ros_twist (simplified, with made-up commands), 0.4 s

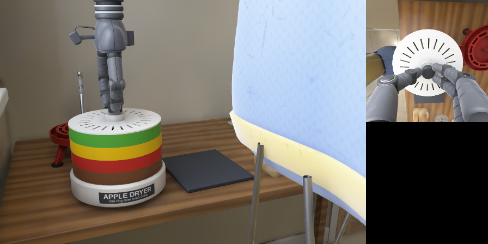R 620 167 220, 1 0 -100, 99 -16 1, 22, tips 0 -22 177, 15 21 178, -15 23 178. Base. Camera -141 389 400, 85 -44 -28, -46 -89 0

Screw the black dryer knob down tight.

twist: {linear: {x: 0.001, y: 0.004, z: 0.000}, angular: {x: 0.00, y: 0.01, z: -1.79}}
gripper: {position: 0.006}
thumb: {thumb_x: 0.000, thumb_y: 0.004, thumb_z: -0.003}
index: {index_x: 0.000, index_y: -0.007, index_z: -0.002}
middle: {middle_x: 0.000, middle_y: -0.009, middle_z: -0.003}
cmd_vel: {linear: {x: 0.000, y: 0.000}, angular: {z: 0.000}}
